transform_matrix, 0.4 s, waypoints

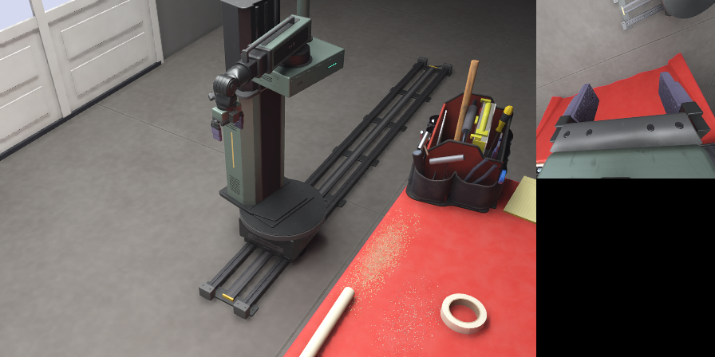R 158 -465 79, 0 0 -100, 0 100 0, 94. Base. Camera 1467 -1600 1233, -55 56 -62, 72 69 -1
matrix: -1.000 0.001 0.001 0.158 0.001 1.000 -0.001 -0.465 -0.001 -0.001 -1.000 0.079; gripper: 0.094
base: 0.000 0.000 0.000

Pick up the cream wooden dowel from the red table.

matrix: -1.000 0.001 -0.001 0.158 0.001 1.000 -0.001 -0.465 0.001 -0.001 -1.000 0.079
base: 0.023 -0.115 -0.035
